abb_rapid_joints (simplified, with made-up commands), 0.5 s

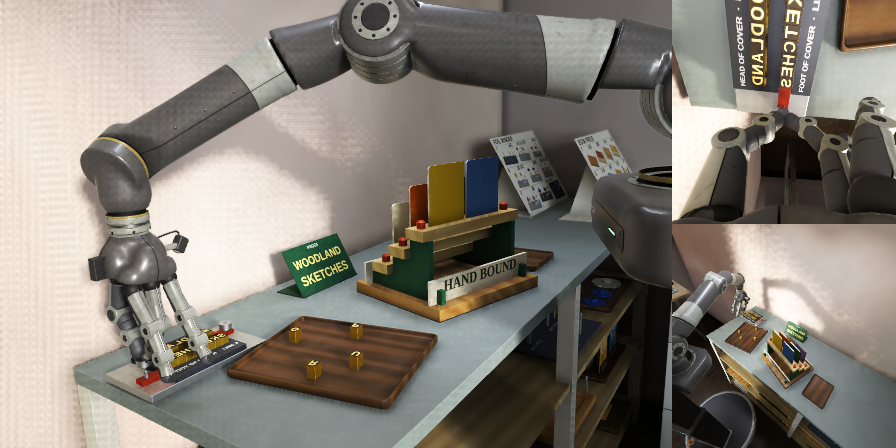R joints 3 71 22 50 -44 73 -165, 799 73 953, 1 0 -100, -94 34 -1, 0, tips 0 -12 176, 30 105 172, 0 10 178, -30 94 177. Torso joints 901. Base. Camera 293 763 1297, 27 -94 -21, -96 -26 -5
MoveAbsJ [3.3,71.0,21.5,49.6,-43.5,73.0,-165.1], v10, fine, tool0;
g_MoveTo 0.0;
Set_thumb [0.0,-12.1,176.1];
Set_index [30.3,104.9,172.3];
Set_middle [0.0,9.8,178.3];
Set_ring [-30.3,94.4,176.7];
Set_torso [900.9];
Set_base [0.0,0.0,0.0];

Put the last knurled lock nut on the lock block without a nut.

MoveAbsJ [3.4,71.3,21.5,49.8,-43.4,72.4,-164.8], v10, fine, tool0;
Set_thumb [0.0,-2.0,172.0];
Set_index [30.3,107.6,170.4];
Set_middle [0.0,-5.8,171.3];
Set_ring [-30.3,94.3,176.7];
